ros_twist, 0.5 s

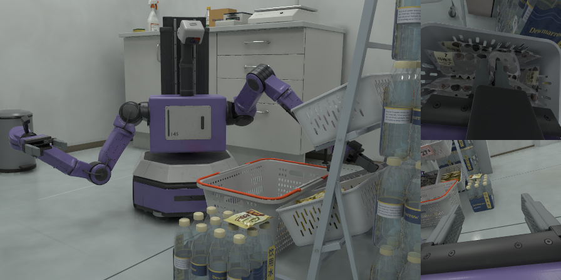R 425 -502 374, 70 71 -7, 71 -71 -4, 94. L 584 616 311, 69 59 -41, 65 -76 0, 12. Camera 1914 -118 665, -98 12 -18, 12 99 0

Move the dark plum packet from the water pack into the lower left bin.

right_twist: {linear: {x: 0.000, y: 0.000, z: 0.000}, angular: {x: 0.00, y: 0.00, z: 0.00}}
right_gripper: {position: 0.094}
left_twist: {linear: {x: 0.004, y: 0.003, z: -0.005}, angular: {x: -0.02, y: 0.03, z: 0.00}}
left_gripper: {position: 0.055}
